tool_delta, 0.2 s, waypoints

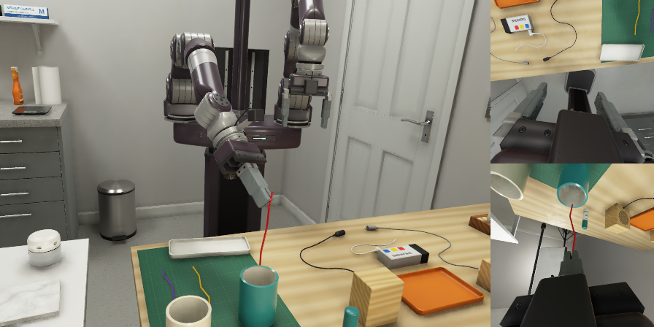R 49 272 665, 49 61 -62, 61 26 74, 2. L 166 184 992, 0 100 0, -100 0 -3, 94. Base. Camera 1322, 2 29 96, 100 -5 0

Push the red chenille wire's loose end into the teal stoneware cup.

R500500499500500500499 L500500500 B500500500
